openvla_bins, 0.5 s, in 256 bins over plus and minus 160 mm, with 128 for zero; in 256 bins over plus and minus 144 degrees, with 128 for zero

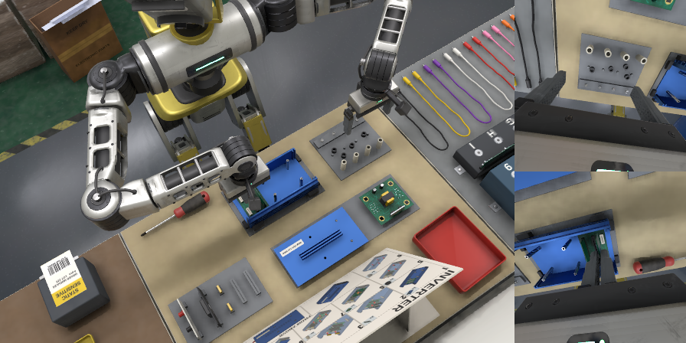R -23 62 1165, 7 47 88, -85 49 -20, 4. L 281 -134 1215, 7 46 88, -87 46 -17, 110. Base. Camera 1155, -7 -46 -89

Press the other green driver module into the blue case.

131 128 157 128 128 128 1 128 128 128 128 128 128 255 128 128 128
